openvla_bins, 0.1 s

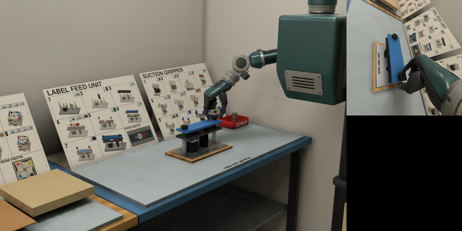R 159 0 1780, 0 96 27, -98 6 -19, 18, tips 15 24 124, 15 70 125, 7 43 72, -10 39 62, -21 39 57. Base. Camera 597, 0 -97 -26

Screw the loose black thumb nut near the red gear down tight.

128 127 128 128 99 120 49 128 128 128 128 128 128 127 128 129 128 128 128 128 128 128 128 128 128
